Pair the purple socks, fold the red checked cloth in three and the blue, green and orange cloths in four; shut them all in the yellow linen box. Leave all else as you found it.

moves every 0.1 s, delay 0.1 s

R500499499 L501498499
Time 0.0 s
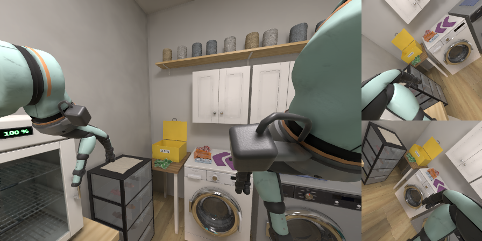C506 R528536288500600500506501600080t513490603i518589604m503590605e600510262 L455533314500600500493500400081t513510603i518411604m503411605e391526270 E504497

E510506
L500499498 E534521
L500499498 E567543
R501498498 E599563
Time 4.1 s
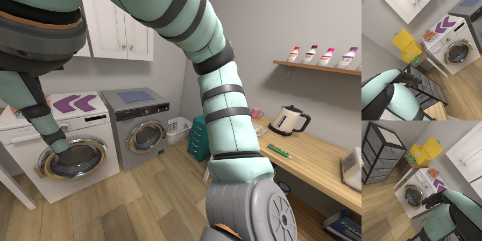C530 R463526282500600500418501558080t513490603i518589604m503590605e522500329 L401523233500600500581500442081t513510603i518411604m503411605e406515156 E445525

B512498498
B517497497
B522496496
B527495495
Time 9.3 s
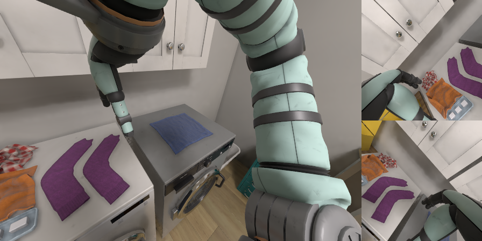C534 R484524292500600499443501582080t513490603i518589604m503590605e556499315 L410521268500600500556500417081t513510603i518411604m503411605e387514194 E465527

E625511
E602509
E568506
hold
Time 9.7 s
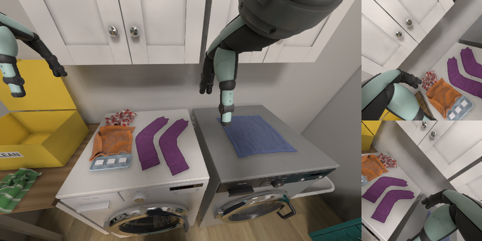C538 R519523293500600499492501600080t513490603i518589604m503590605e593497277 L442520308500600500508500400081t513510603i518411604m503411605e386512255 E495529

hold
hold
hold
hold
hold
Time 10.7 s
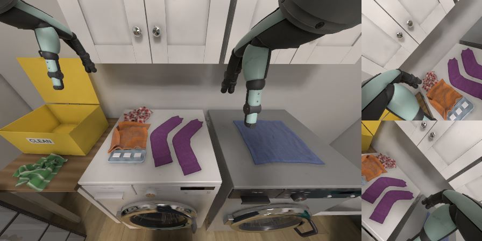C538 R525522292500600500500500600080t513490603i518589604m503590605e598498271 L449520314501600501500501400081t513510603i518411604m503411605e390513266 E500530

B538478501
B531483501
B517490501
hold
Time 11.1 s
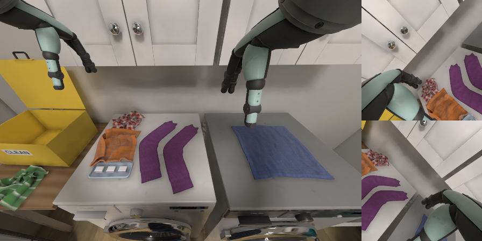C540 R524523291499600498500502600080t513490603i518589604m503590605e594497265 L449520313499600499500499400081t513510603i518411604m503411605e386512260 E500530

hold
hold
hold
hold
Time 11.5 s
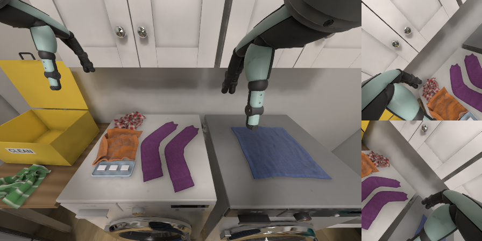C538 R524522291500600500500500600080t513490603i518589604m503590605e598497272 L449519313501600501500501400081t513510603i518411604m503411605e390512266 E500530

hold
hold
hold
hold
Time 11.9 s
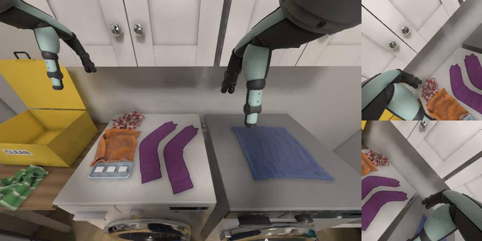C539 R524523291500600499500501600080t513490603i518589604m503590605e597497269 L449520313500600499500499400081t513510603i518411604m503411605e388512264 E500530

hold
R501502502 L501502502
R501510504e501507499 L502510504e500506499
R501517503499500500500e501514499 L501517503499500500500e499512498
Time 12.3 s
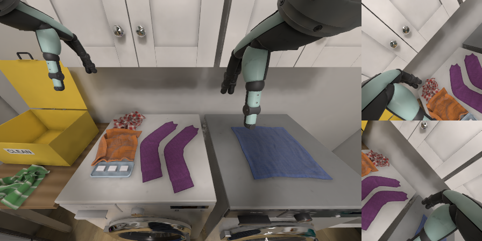C539 R524523292500600499500501600080t513490603i518589604m503590605e597497270 L449520313500600500500500400081t513510603i518411604m503411605e389512265 E500530

R501522501e501520502 L500522501e498519501
R500525499e502521504 L500525500e497522502
R500524498e501522505 L500524498e497522503
R501519498e500521505 L501519498e499521505
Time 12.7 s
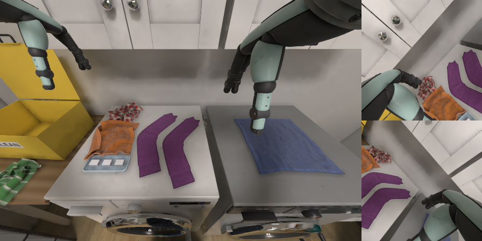C542 R524523286500600498500502600080t513490603i518589604m503590605e598493264 L449520308500600499500499400081t513510603i518411604m503411605e388508258 E500530

R501518498e500521506 L501517498e500521505
R501518498e499521506 L501517498e500521506
R500517498e499521505 L501517498e500522506
R500515497e499520504 L500515496e500522506
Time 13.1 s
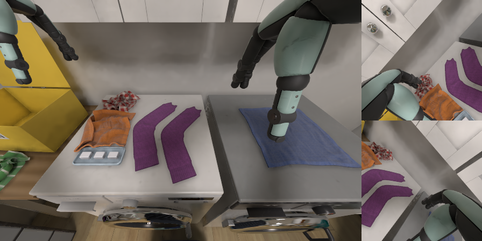C545 R524520279500600499500501600080t513490603i518589604m503590605e598490260 L449517301500600499500499400081t513510603i518411604m503411605e387505253 E500530

R501512498e499520504 L500509495e502519506
L500501495501500500500
L501497496
R500498497
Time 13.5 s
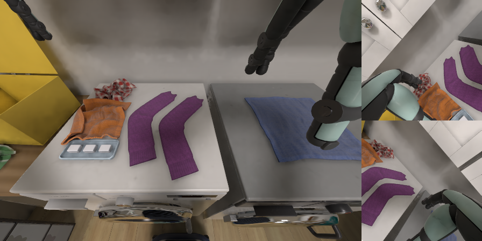C548 R524514273500600499500501600080t513490603i518589604m503590605e597487254 L449510294500600500500500400081t513510603i518411604m503411605e387503248 E500530

hold
hold
R510508513t500502501i500498501m500498500
R520515524t500505501i500497501
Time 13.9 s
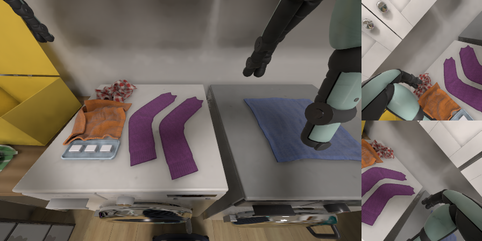C547 R525515274500600499500501600080t513490603i518589604m503590605e597488256 L449511294500600500500500400081t513510603i518411604m503411605e387503249 E500530

R524517527t500516504i500490503m500494501
R524516527t500503501i500497501m500496500
R523516526t500502500i500497500m500496500
R522516526t500499499m500496500
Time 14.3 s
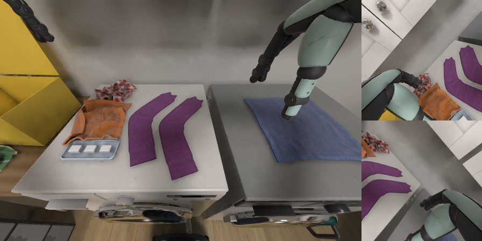C547 R535523287500600498500502600072t513498606i518583606m503584606e606496256 L449511294500600500500500400081t513510603i518411604m503411605e387503249 E500530

R522517527i500499499m500496500
R522517527t500502499i500497499m500496500
R523517526i500496500m500496500
R523516526t500503500i500495500m500495500
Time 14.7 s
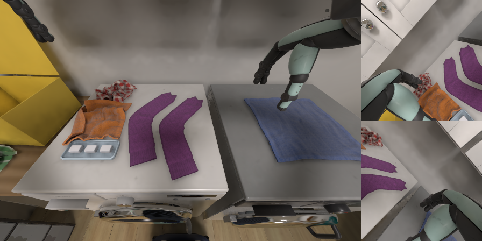C547 R545531299500600498500502600068t513499605i518580605m503580606e614504255 L449511294500600500500500400081t513510603i518411604m503411605e387503249 E500530

R522516526t500504500i500495500
R522516527t500505500i500496500m500495500
R522516527i500495500m500495500
R521515525t500504500i500496500m500495500
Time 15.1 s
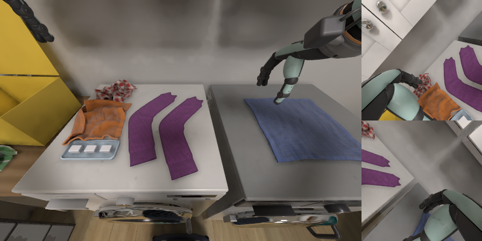C547 R555539311500600498500502600058t513504605i518574605m504575606e619510254 L449511294500600500500500400081t513510603i518411604m503411605e387503249 E500530

R513509514t500503500i500498500m500499500
Rt501514499i500492499m500496499
Rt500501500i500499500m500499500
Rt500506500i500496500m500497500
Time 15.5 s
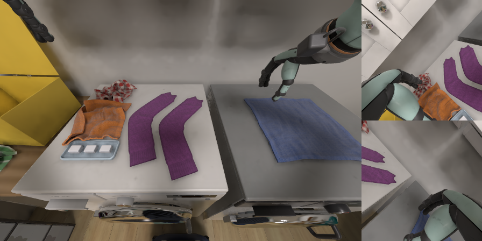C547 R559542317500600499500501600045t513512604i518568605m504570605e621514253 L449511294500600500500500400081t513510603i518411604m503411605e387503249 E500530

Rt499495500i500503500m500501500
Ri500502500
R500498499
R499497499
hold
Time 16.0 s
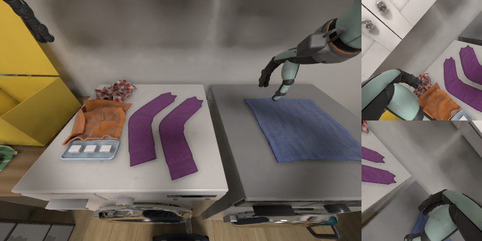C547 R559542317500600499500501600049t512509604i518570605m504571605e621513253 L449511294500600500500500400081t513510603i518411604m503411605e387503249 E500530

hold
hold
hold
R497500498499500502500
R492501497497501506500
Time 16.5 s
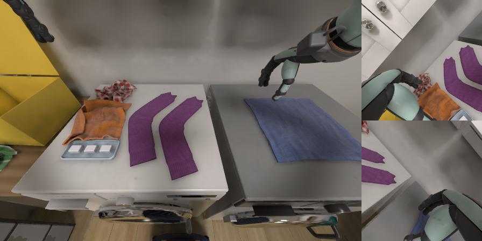C547 R559542317499600499500501600050t512508604i518570605m504571605e621513253 L449511294500600500500500400081t513510603i518411604m503411605e387503249 E500530

R486503495496503510500
R479504493494504513500e497500505
R473505491491505517500e496498505
R468505489488508521500e496500507
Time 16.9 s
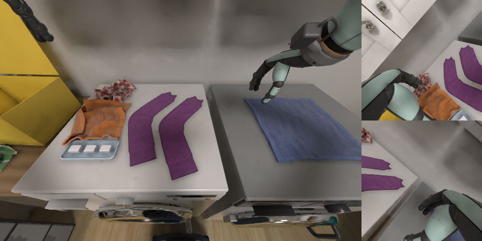C548 R551544314483598491504510599050t512508604i518570605m504571605e620513254 L449511294500600500500500400081t513510603i518411604m503411605e387503249 E500530

R464503486485510525500e496503509
R460500484482512528500e496503509
R457497482477515530500e495502510
R455493481471519532500e494503511
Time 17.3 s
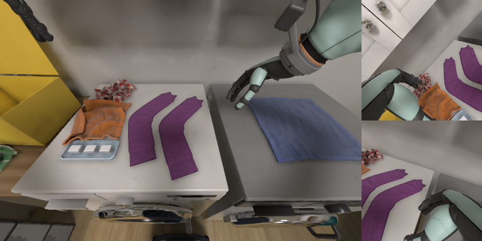C547 R533544308444579475511537592050t512508604i518570605m504571605e618514258 L449511294500600500500500400081t513510603i518411604m503411605e387503249 E500530

R454489481465522533500e492504513
R456485484459524533500e493505513
R459480487452526533500e493506513
R462477491446528531500e493506513
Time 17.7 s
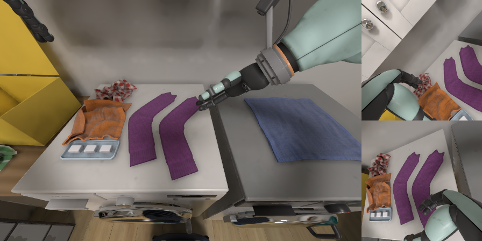C547 R512538301407525472507585553050t512508604i518570605m504571605e615515263 L449511294500600500500500400081t513510603i518411604m503411605e387503249 E500530

R467477498440529529500e492508514
R472479505434530527500e492509514
R476483512428530525500e491508514
R480488517425529523500
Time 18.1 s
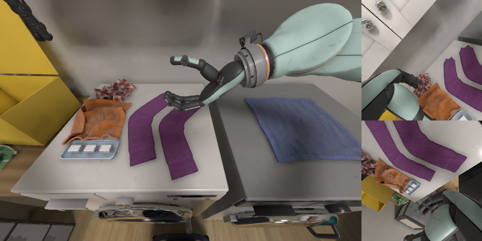C548 R497526303405476520470589466050t512508604i518570605m504571605e612516268 L449511294500600500500500400081t513510603i518411604m503411605e387503248 E500530

R484494521424528522500
R487501524423529523500
R491509526423531523500
R495516526428533521500
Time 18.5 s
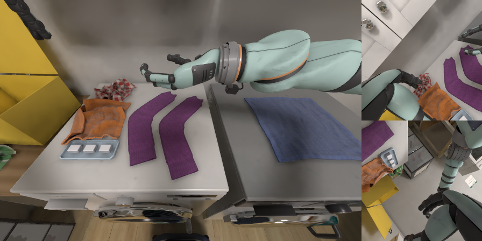C548 R492526315432507573426500432050t512508604i518570605m504571605e607519273 L449510294500600500500500400081t513510603i518411604m503411605e387503248 E500530

R499523522435533517500e488507513
R503528515444533514500
R507531508451533510500
R510533501457531506500e489506510
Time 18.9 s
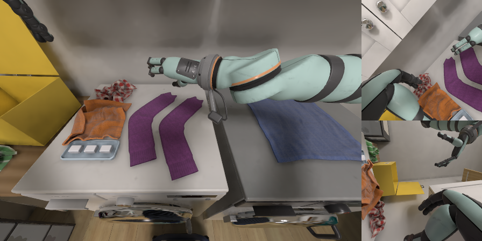C547 R493540324461564566417444505050t512508604i518570605m504571605e602523279 L449511294500600500500500400081t513510603i518411604m503411605e387503249 E500530

R513533495462529503500e490507509
R514532490466527500500e489507509
R515529486471526498500e489505508
R515525483476523496500e490504507
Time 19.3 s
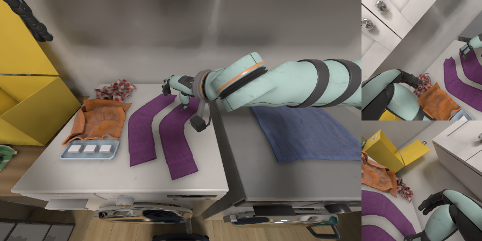C548 R499556321480592534436462566050t512508604i518570605m504571605e598525283 L449511294500600500500500400081t513510603i518411604m503411605e387503248 E500530

R514520482480520495500e491503506
R514517484484517494500e491505506
R513512486487514494500e493505505
R511509487490511495500e494504504
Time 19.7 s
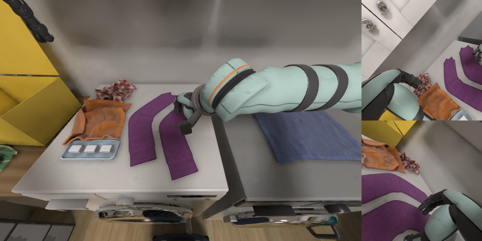C547 R505566313493599510457488589050t512508604i518570605m504571605e594527286 L449511294500600500500500400081t513510603i518411604m503411605e387503249 E500530

R508506489493508496500e494502503
R506503492495505496500e496500502
R504501495497503497500e497502502
hold
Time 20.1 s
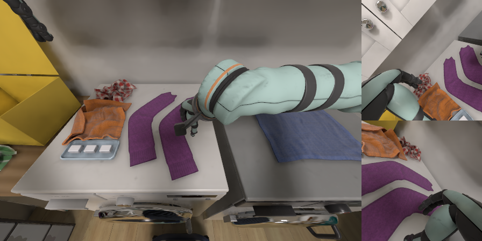C548 R509569309500600500466500594050t512508604i518570605m504571605e592527287 L449511294500600500500500400081t513510603i518411604m503411605e387503248 E500530

R501499499
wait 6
R502498498
hold
R501499499
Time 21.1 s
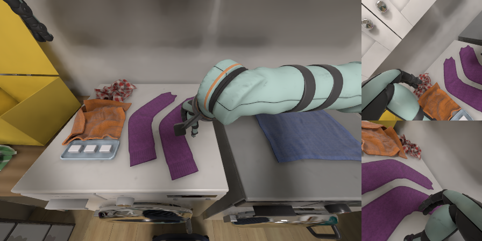C548 R509569308500600500467500594050t512508604i518570605m504571605e592527287 L449511294500600500500500400081t513510603i518411604m503411605e387503248 E500530

R500499499
R498499499 L501502502500501500500t500499500i500501500
R494499497 L503513513500504500500t500494501i500504501m500502500
R489500496 L505523523500506500500t500498501i500502501m500503500
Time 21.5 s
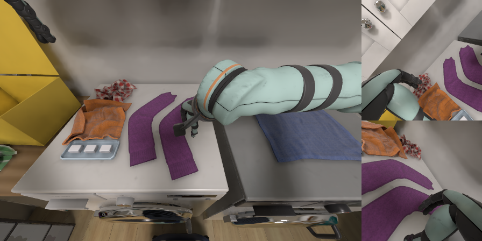C547 R508569308500600500467500594050t512508604i518570605m504571605e592528287 L449512296500600500498500400081t513510603i518412605m503411605e387503249 E500530

R487501496 L506527527500507500500
R487501495 L506527527501508500500t500500501i500501500m500503500
R487500494 L507526526501508500500
R487500494 L507526525501507500500t500497500i500503500m500503500
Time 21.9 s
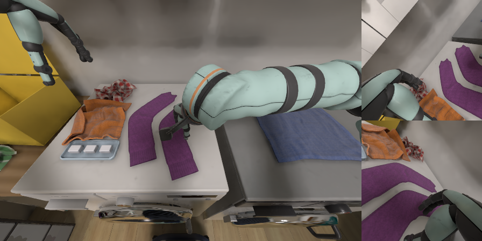C548 R503570307500600500467500594050t512508604i518570605m504571605e586527289 L452525308500600499487500401081t513508604i518414605m503414605e387509254 E500530

R488500495 L507527526501507500500t500493502i500503501m500501500
R488500496 L506527527500508500500t500501500i500499500
R487501496 L506527526500508500500t500498500i500502500m500502500
R487501495 L506527526501507500500t500494501i500506501m500504500
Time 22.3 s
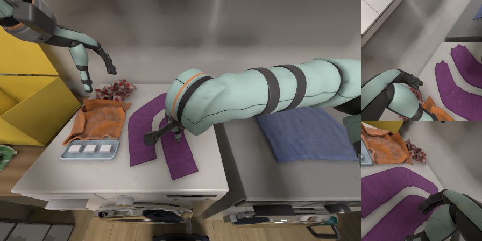C548 R497570305500600500467500594050t512508604i518570605m504571605e580526291 L454537320500600499476499403076t513504605i518416606m503416605e387516261 E500530

R488500495 L507527526501507500500t500502500i500500499m500501500
R488500495 L509525526501507500500t500498499i500503499m500504500
R486501494 L514523527501508500500
R484502494 L518522527501508500500i500504500m500505500
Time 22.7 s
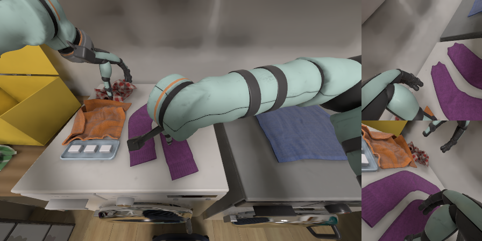C548 R491571303501600500467500594050t512508604i518570605m504571605e574525292 L458550332500600500465500406070t513502605i518420605m504419605e390524268 E500530

R484503494 L520521527501507500500t500499500i500503500m500501500
R484503494 L521520527500507500500t500490501i500509501m500504500e521515523
R484502494 L521520527500507500500t500496500i500502500e523514522
R484502493 L522520527501507500500t500492500i500505500
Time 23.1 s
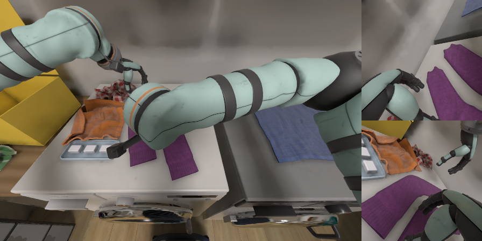C548 R483573301501600500467500594050t512508604i518570605m504571605e565524293 L466560345500600499454499411059t513497605i518426605m504423605e397530278 E500530

R484503493 L521520527501507499500t500503499i500499500m500501500
R484504493 L521521527501507499500t500501500i500501500
R484506495 L522522527501506500500t500493500i500506500m500504500
R483508495 L523523527501506500500t500496500i500502500m500503500
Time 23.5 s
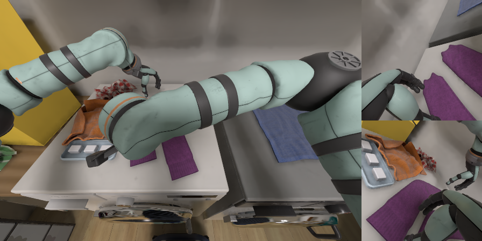C548 R476576299501600500467500594050t512508604i518570605m504571605e557525293 L475570357500600499445499417057t513496605i518427605m504425605e408538287 E500530

R483509495e482513501 L523522527501506500500t500493500i500504500
R485508495501501501500 L520519524501505500500t500501500i500498500m500502500
R493504496 L512510512i500499500
R499500498 L504501502
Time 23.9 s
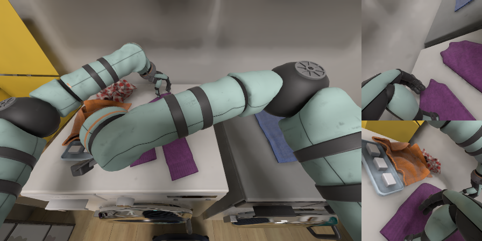C548 R468580297500600500468500595050t512508604i518570605m504571605e549528293 L483580368500600499438499421048t513490605i518431605m504428605e422545293 E500530

hold
hold
hold
hold
L502497498
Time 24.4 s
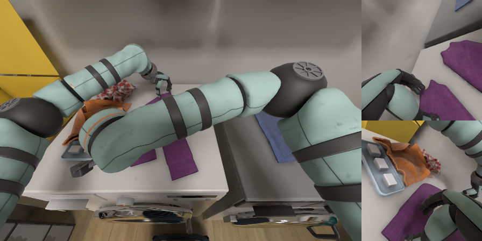C547 R468580297500600500468500595050t512508604i518570605m504571605e548528293 L484580369500600500438500421049t513492605i518430605m504429605e424546293 E500530

L502496498
hold
hold
hold
R501501499 L501501499
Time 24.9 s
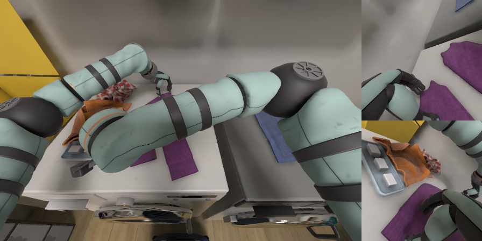C547 R468580297500600500468500595050t512508604i518570605m504571605e548528293 L484580369500600500438500421050t513492605i518430605m504429605e424545294 E500530

R501506499 L501506498
R501508499 L501508498
R500507499 L500507499
L501505499
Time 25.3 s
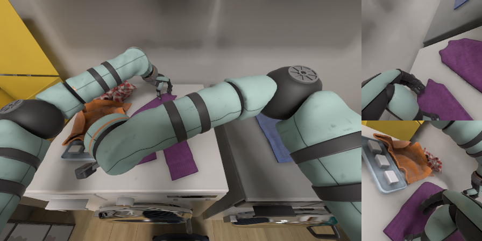C547 R469583297500600500468500595050t512508604i518570605m504571605e548530293 L484583369500600500438500421050t513492605i518430605m504429605e424547293 E500530

R501498498 L501503498
R501497498 L501502498
R501499499 L500502498
R501501499 L500502499
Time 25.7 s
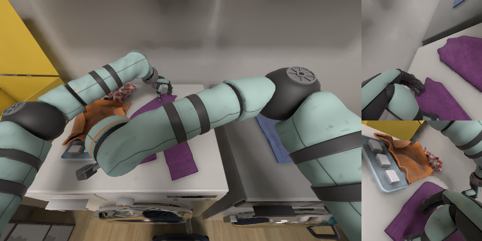C547 R468584297500600500468500595050t512508604i518570605m504571605e548530293 L484585369500600500438500421050t513492605i518430605m504429605e424548293 E500530

R501502499 L501501499
R500501499 L501501498
R500500499 L501501498
L501500499
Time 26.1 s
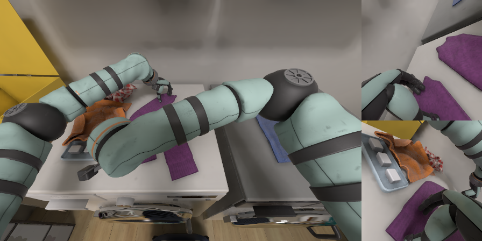C547 R468585297500600500468500595050t512508604i518570605m504571605e548531293 L484587369500600500438500421050t513492605i518430605m504429605e423549293 E500530

R501499499
L501499498
hold
hold
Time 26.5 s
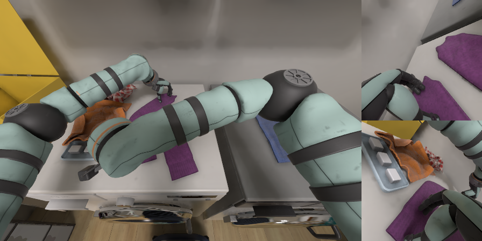C547 R468585297500600500468500595050t512508604i518570605m504571605e548531293 L484587369500600500438500421050t513492605i518430605m504429605e423549293 E500530

R501499499
R501500499 L501500499
R501501499 L501501499
R501501499 L500502498
R501501498 L500502498
